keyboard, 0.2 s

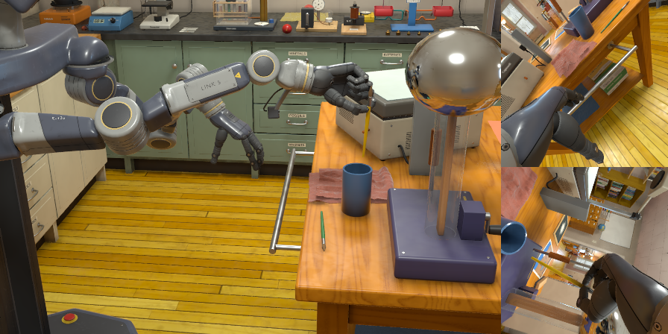R 237 426 1255, 72 37 -58, 65 -9 75, 0, tips 18 37 106, 19 54 108, 7 45 64, -10 42 57, -22 41 52. L -53 667 1556, 0 100 0, -94 0 34, 96, tips 15 12 123, 21 -106 124, 4 -106 125, -13 -107 122, -28 -104 102. Camera 1463, -1 40 92, 100 2 0

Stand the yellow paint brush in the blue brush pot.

R> d5 w26 k5 q4 l2
